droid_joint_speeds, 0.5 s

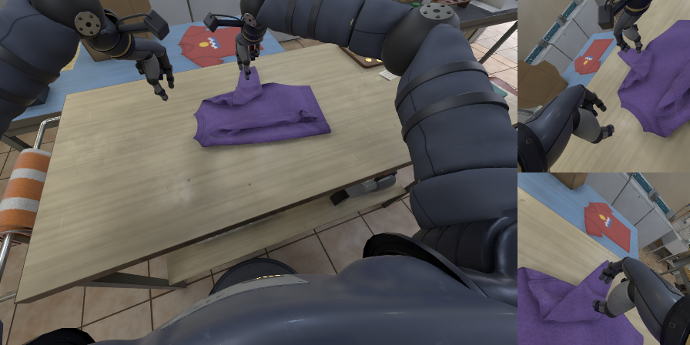R joints 99 25 -100 69 72 -62 51, 718 -133 941, 0 0 -100, 100 0 0, 40, tips 15 20 124, 23 74 125, 6 74 125, -10 40 66, -21 39 59. L joints 83 33 -64 100 63 -85 41, 586 90 1003, 0 0 -100, -94 34 0, 18, tips 15 -24 125, 15 -70 126, 7 -44 75, -10 -40 66, -22 -39 60. Torso joints 600. Base. Head -15 58. Camera 117 -18 1297, 51 -14 -85, -26 -97 0

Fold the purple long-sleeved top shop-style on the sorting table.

[-0.11, -0.20, 0.12, -0.72, 0.18, 0.10, -0.58, 0.58, 0.000, 0.000, 0.000, 0.000, 0.000, 0.000, 0.000, 0.000, 0.000, 0.000, 0.000, 0.000, 0.000, 0.000, 0.000, 0.00, 0.00, 0.00, 0.00, 0.00, 0.00, 0.00, 0.81, 0.000, 0.000, 0.000, 0.000, 0.000, 0.000, 0.000, 0.000, 0.000, 0.000, 0.000, 0.000, 0.000, 0.000, 0.000, 0.001, 0.000, 0.000, 0.000, 0.00, 0.00]
